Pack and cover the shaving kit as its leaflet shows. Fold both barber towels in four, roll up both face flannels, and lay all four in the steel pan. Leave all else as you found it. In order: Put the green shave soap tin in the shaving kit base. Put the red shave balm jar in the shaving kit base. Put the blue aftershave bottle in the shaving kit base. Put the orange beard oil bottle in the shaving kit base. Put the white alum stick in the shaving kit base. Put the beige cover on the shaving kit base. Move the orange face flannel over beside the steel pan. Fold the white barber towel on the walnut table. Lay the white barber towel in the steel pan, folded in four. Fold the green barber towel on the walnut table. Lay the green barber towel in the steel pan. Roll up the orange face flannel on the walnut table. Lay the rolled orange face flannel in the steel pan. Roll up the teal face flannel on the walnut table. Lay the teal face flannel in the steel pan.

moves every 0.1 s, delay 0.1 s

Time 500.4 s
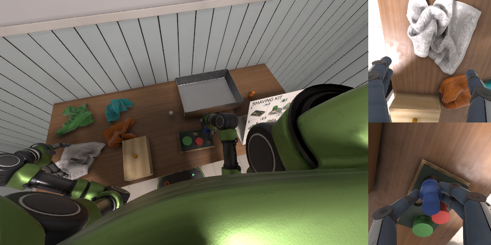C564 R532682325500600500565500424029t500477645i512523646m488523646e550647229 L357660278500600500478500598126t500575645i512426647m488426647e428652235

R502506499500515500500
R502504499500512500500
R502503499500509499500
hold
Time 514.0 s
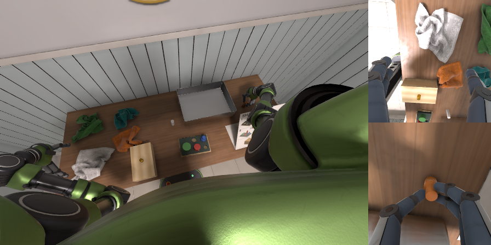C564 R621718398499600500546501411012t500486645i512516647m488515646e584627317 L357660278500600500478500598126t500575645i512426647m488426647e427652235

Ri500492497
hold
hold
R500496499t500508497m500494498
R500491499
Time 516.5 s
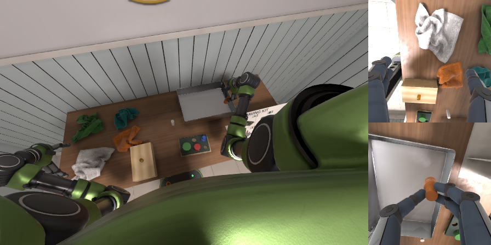C564 R571683383500600501546501411011t500487645i512515646m488515646e556649289 L357660278500600500478500598126t500575645i512426647m488426647e428652235

R448499466
R448500466
R448500465
R449500465
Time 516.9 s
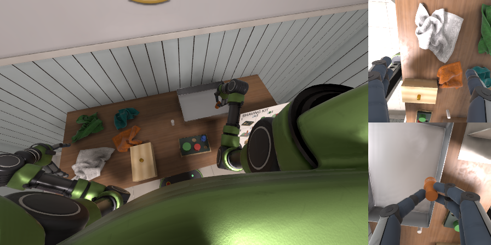C564 R552683372500600501546501411011t500487645i512515646m488515646e549653274 L357660278500600500478500598126t500575645i512426647m488426647e428652235

R451501463500498501500
R454503461500497501500
R458506457499494501500
R463508453499491500500
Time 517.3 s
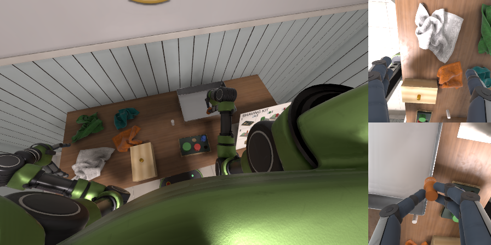C564 R537684360500600501548501413011t500487645i512515646m488515646e548653262 L357660278500600500478500598126t500575645i512426647m488426647e428652235

R467510450500488500500
R469512448500487501500
R470513448500486501500
R471514448500486501500
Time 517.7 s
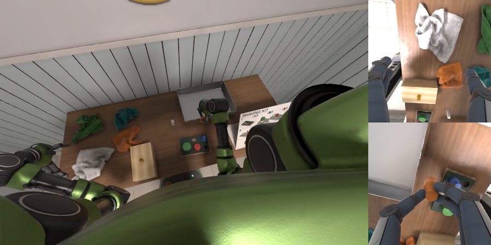C564 R527687345500600501560500420011t500487645i512515646m488515646e550652247 L357660278500600500478500598126t500575645i512426647m488426647e428652235

R474518450500487501500t500509497i500490497m500492497
R477522453500489500500
R483531460500492500500
R489539468
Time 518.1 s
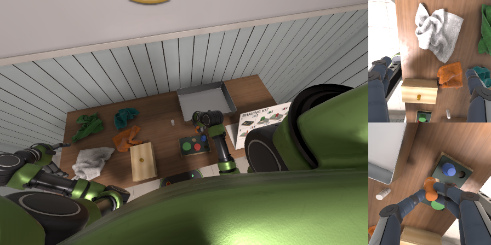C564 R519693332500600501569500427011t500486645i512515647m488514646e554650238 L357660278500600500478500598126t500575645i512426647m488426647e428652235

R494543478499497501500
R498541487
R499531493
R500521496
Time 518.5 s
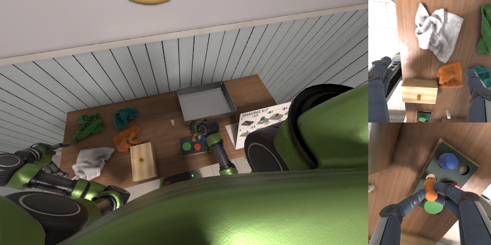C564 R517707325500600500571500430011t500486645i512515647m488514646e559647232 L357660278500600500478500598126t500575645i512426647m488426647e428652235

R500511498
hold
hold
hold
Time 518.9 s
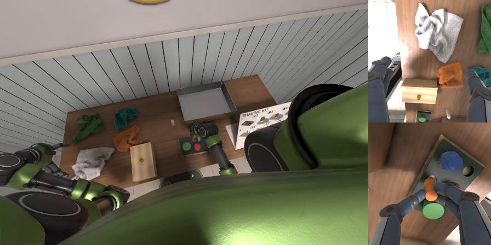C564 R517709325499600500571500430011t500486645i512515647m488514646e559647231 L357660278500600500478500598126t500575645i512426647m488426647e428652235

hold
hold
hold
R502500500
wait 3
R501500499
hold
R502501499
R502502499
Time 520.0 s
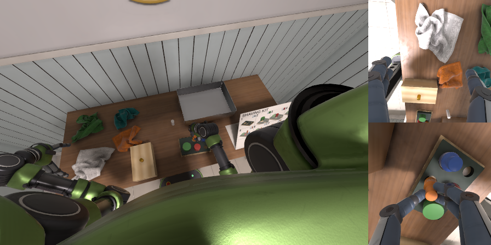C564 R517710325499600500571500430011t500486645i512515647m488514646e559647231 L357660278500600500478500598126t500575645i512426647m488426647e428652235

R502503499
R501504499
R501505499
R501507499
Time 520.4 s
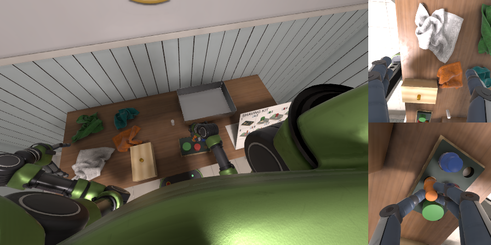C564 R517711325499600500571500430011t500486645i512515647m488514646e559647231 L357660278500600500478500598126t500575645i512426647m488426647e428652235

R501508499
R501508499
R501509499
R501509500
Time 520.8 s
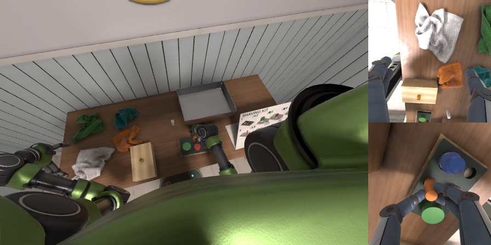C564 R517713325499600500571500430011t500486645i512515647m488514646e559647231 L357660278500600500478500598126t500575645i512426647m488426647e428652235

R501507500
R501505500
hold
hold
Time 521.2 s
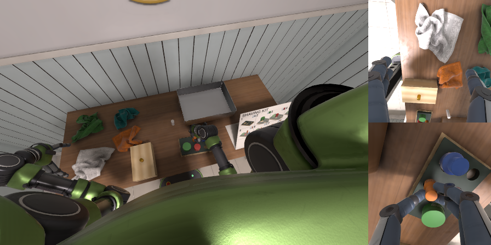C564 R517715325499600500571500430011t500486645i512515647m488514646e558647232 L357660278500600500478500598126t500575645i512426647m488426647e428652235

hold
R501502499t500507497i500493497m500495498
R501501499t500502499i500497499m500498499 L501499500
Rt500499500i500501500m500501500
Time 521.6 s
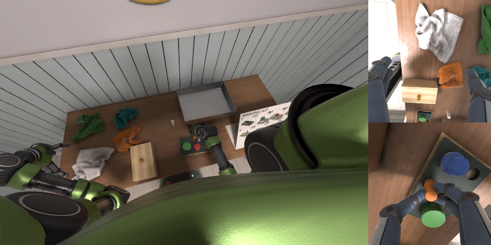C564 R517715325499600500571500430011t500486645i512514646m488514646e559647232 L357660278500600500478500598126t500575645i512426647m488426647e428652236

Rt500498500i500502500m500502500
Rt500497500i500504500m500504500
Rt500496500i500505500m500505500
Rt500490500i500509500m500511501
Rm500507501
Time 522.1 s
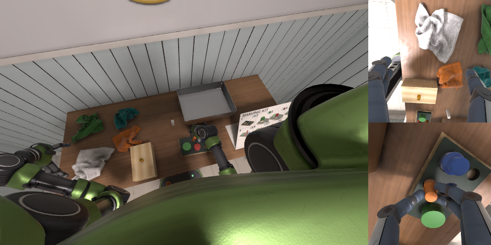C564 R517715325499600500571500430018t500482645i512518646m488518646e559647232 L357660278500600500478500598126t500575645i512426647m488426647e428652235

Rt500494500i500505500
R501498499
R501496499
R501492500t500497500i500502500m500503500
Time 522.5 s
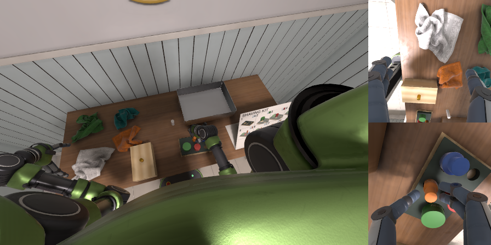C564 R517715325499600500571500430033t500474645i512525647m488524647e559647232 L357660278500600500478500598126t500575645i512426647m488426647e428652235

R501483500
R501474502500499500500t500496500i500504500m500504500
R501467507501497500500
R501464515500494500500
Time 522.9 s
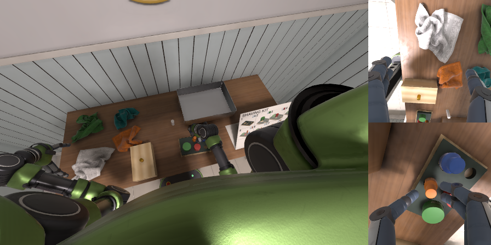C564 R517711325499600500571500430038t500471645i512527647m488527647e558647231 L357660278500600500478500598126t500575645i512426647m488426647e428652235

R501466526500489500500
R500471536500486499500
R500476542500483499500
R500480547500483499500
